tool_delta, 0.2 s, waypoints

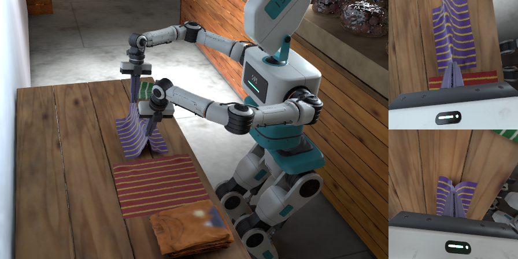R -214 961 1751, -5 97 -24, 94 13 31, 2. L -128 962 1491, -23 92 32, 94 13 31, 2. Base. Camera 1864, 3 53 85, 100 -6 0

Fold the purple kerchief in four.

R494494473507500498501 L511494474508500503501
